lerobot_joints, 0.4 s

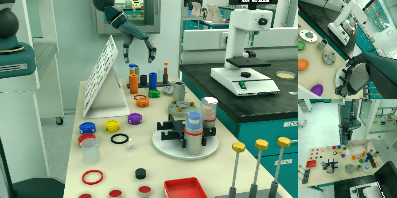R joints 36 15 121 4 -14, 482 -293 244, -5 -14 -99, 91 -41 2, 68, tips 15 6 125, 22 88 125, 4 88 125. Torso joints 643. Base. Camera 67 -1152 485, 43 81 -39, 88 -47 0
{"j1.pos": 35.5, "j2.pos": 15.5, "j3.pos": 121.5, "j4.pos": 4.2, "j5.pos": -13.9, "grip.pos": 70, "thumb_x.pos": 15.3, "thumb_y.pos": 5.5, "thumb_z.pos": 124.5, "index_x.pos": 21.6, "index_y.pos": 88.3, "index_z.pos": 125.4, "middle_x.pos": 3.8, "middle_y.pos": 87.7, "middle_z.pos": 125.2, "t1.pos": 642.9, "forward.pos": 0.0, "left.pos": 0.0, "turn_left.pos": 0.0}

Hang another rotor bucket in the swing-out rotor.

{"j1.pos": 27.0, "j2.pos": 28.2, "j3.pos": 111.8, "j4.pos": -0.9, "j5.pos": -22.0, "grip.pos": 71, "thumb_x.pos": 15.2, "thumb_y.pos": 5.4, "thumb_z.pos": 124.6, "index_x.pos": 21.6, "index_y.pos": 88.9, "index_z.pos": 125.3, "middle_x.pos": 3.8, "middle_y.pos": 87.7, "middle_z.pos": 125.3, "t1.pos": 642.9, "forward.pos": 0.1, "left.pos": 0.0, "turn_left.pos": 0.0}
